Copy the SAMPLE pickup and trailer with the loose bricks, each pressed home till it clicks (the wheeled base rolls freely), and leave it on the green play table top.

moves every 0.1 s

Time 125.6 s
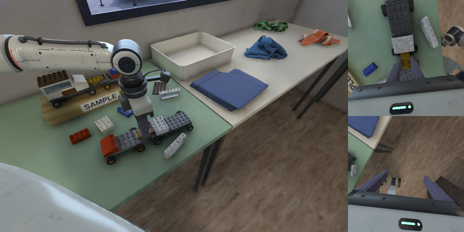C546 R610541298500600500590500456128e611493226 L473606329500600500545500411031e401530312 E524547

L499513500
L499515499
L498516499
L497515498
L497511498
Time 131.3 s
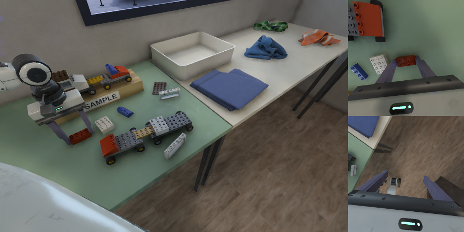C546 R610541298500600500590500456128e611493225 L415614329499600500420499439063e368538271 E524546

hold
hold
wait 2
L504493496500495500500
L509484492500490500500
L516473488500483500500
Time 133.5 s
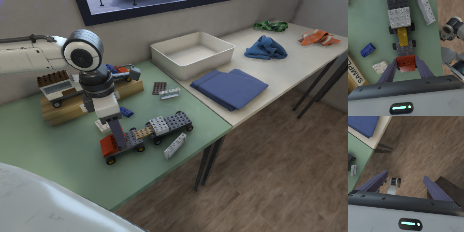C546 R610541298500600500590500456128e611493225 L456599320499600500546500411063e385531298 E524546

hold
hold
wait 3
L500507500
L500514500501500499500
L499514500
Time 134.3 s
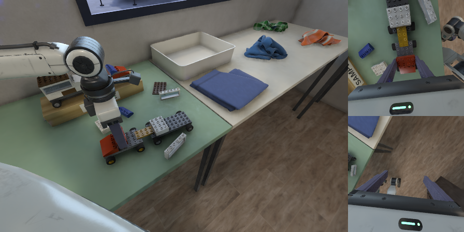C546 R610541298500600500590500456128e611493225 L456602320500600500546500411063e384532298 E524546

L498510500
L499506500
L500504500
hold
L500502500
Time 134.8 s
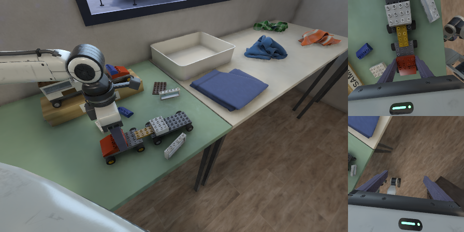C546 R610541298500600500590500456128e611493225 L456605320500600500546500411063e384533298 E524546

L500506500
L500510500499500501500
L499515500
L498519499498500501500
L497518499
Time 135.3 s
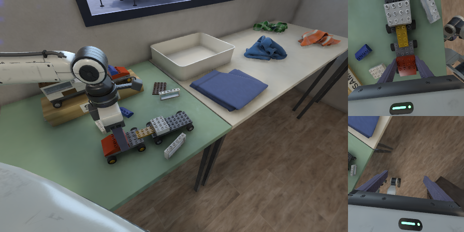C546 R610541298500600500590500456128e611494226 L456606321500600499545500411063e384533299 E524546

hold
L497513498500500500500
L497508499
L498504499
L498501499501500500500
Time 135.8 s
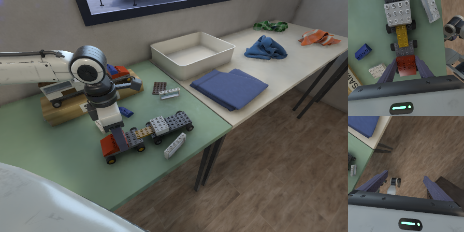C546 R610541298500600500590500456128e611493226 L456606320500600499545500411063e384533298 E524546

hold
hold
hold
hold
hold
L500500500500500500513
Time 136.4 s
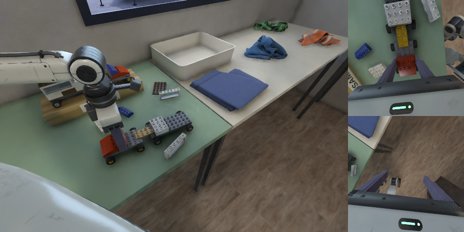C546 R610541298500600500590500456128e611493225 L456606319500600500545500411063e384533298 E524546

hold
hold
hold
hold
hold
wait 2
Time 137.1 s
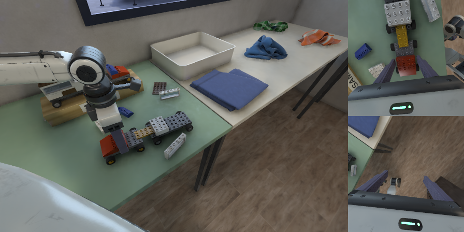C546 R610541298500600500590500456128e611493225 L456606319500600500545500411076e384533298 E524546

L500495500
L500488500500500500508
L500480500500503500500
L500476500500507500500
L500479500500511500500
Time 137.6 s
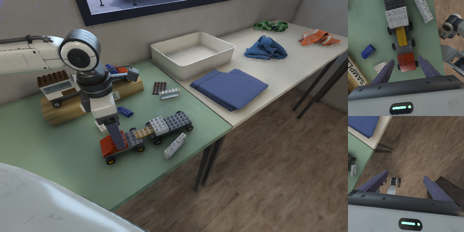C546 R610541298500600500590500456128e611493225 L456597319500600500539500408084e384532298 E524546

L500485500500514500500
L500492500500516500500
L500497500500516500500e501496500
L500500500500513500500
L500500501500509500500
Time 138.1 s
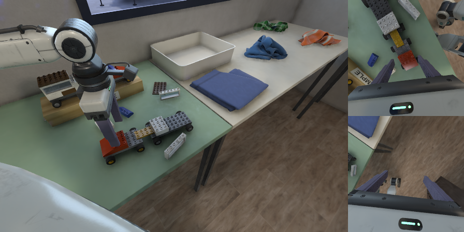C546 R610541298500600500590500456128e611493225 L456594319500600500513500401084e384530297 E524546

hold
L500501500500501500500
hold
hold
L500500500 B501500500
B509500500
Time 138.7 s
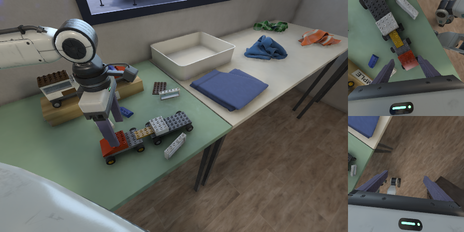C546 R610541298500600500590500456128e611493225 L456594320500600500511500401084e384530298 E524546

B524500499
B539500499
B549500499
B551500499
B546500499
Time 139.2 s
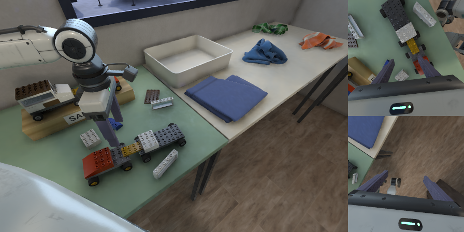C546 R610541298500600500590500456128e611493225 L455594319500600500511500401084e384530297 E524547

B534500499
B518500500
hold
hold
hold
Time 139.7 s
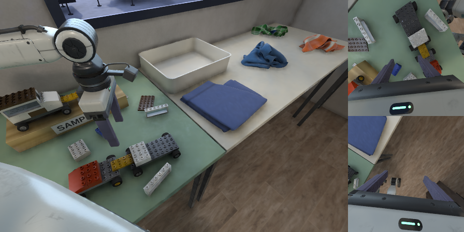C546 R610541298500600500590500456128e611493226 L456594320500600500511500401084e384530298 E524547

hold
hold
hold
L495493506
L489484513
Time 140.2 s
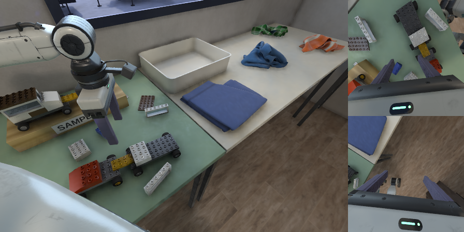C546 R610541298500600500590500456128e611493225 L454592321500600500511500401084e383530297 E524546

L481473521
L473464528
L465461535
L459463539
L454471539
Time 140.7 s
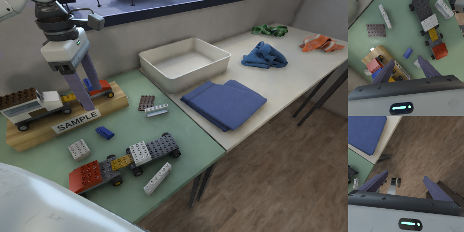C546 R610541298500600500590500456128e611493225 L436573339501600500511500401084e381529294 E524546

L451481537
L449491535
L448498532
L446501529
L444502526e499496497
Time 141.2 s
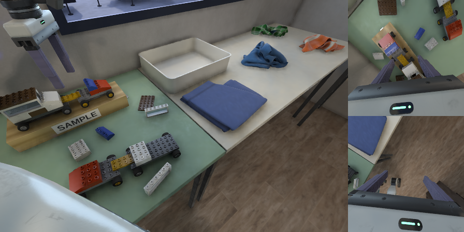C546 R610541298500600500590500456128e611493225 L408569356501600499511499401084e380529292 E524546

L443501523e500495500
L442500521
L440502517
L439502515
L442504511
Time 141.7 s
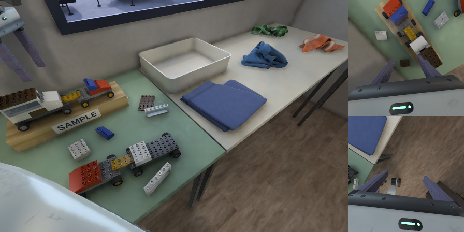C546 R610541298500600500590500456128e611493225 L377570365502600499511499401084e381527294 E524546

L447509508
L456517505
L466525503
L477533502
L488538502
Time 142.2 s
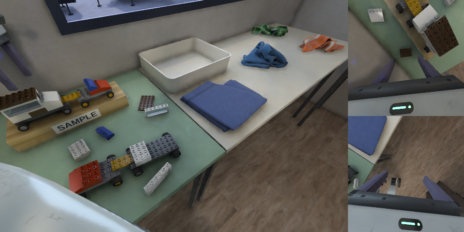C546 R610541298500600500590500456128e611493225 L359580367501600500511499401084e384528298 E524546

L495537501
L498532501
L500524501
L500517500
L500509500
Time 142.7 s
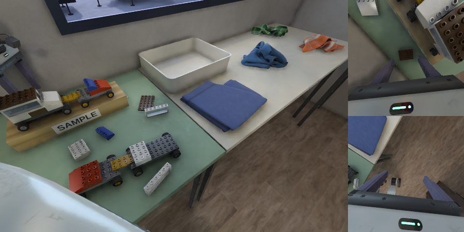C546 R610541298500600500590500456128e611493225 L358597367500600500511500401084e382533296 E524546

hold
hold
hold
L501510500500501500500
L502521500
L501526500
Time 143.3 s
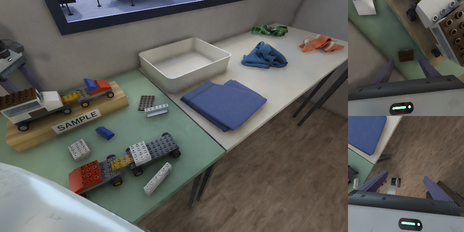C546 R610541298500600500590500456128e611493225 L358601367500600500510500401084e382535296 E524546

L501525500500501500500
L501522500
L500519500e500502501
L500514500e500500501
L500509500
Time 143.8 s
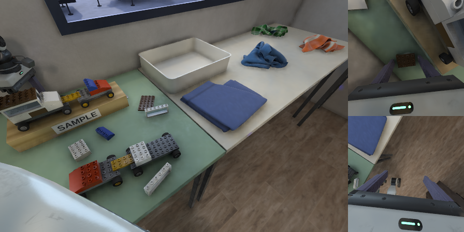C546 R610541298500600500590500456128e611493225 L358613367500600500509500400084e382537296 E524546

L500505500
L500503500
hold
hold
L500499500500500500468
